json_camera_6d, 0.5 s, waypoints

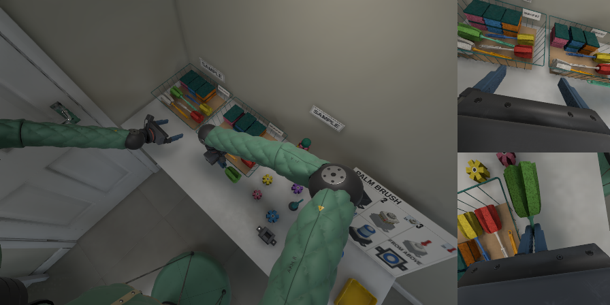R -27 58 999, 26 61 75, -74 62 -26, 6. L -274 -117 1036, 60 -30 74, 70 64 -31, 107. Base. Camera 1040, -3 -41 -91
{"right": {"position": [-0.027, 0.058, 0.999], "rotation": [0.619, 0.489, -0.615, -0.743, 0.619, -0.255], "gripper": 0.006}, "left": {"position": [-0.274, -0.117, 1.036], "rotation": [0.384, -0.707, -0.594, 0.703, 0.641, -0.309], "gripper": 0.107}, "base": [0.000, 0.000, 0.000]}

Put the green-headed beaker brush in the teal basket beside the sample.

{"right": {"position": [-0.024, 0.019, 0.991], "rotation": [0.117, 0.710, -0.694, -0.991, 0.133, -0.030], "gripper": 0.000}, "left": {"position": [-0.274, -0.117, 1.037], "rotation": [0.384, -0.708, -0.593, 0.703, 0.641, -0.309], "gripper": 0.107}, "base": [0.000, 0.000, 0.000]}
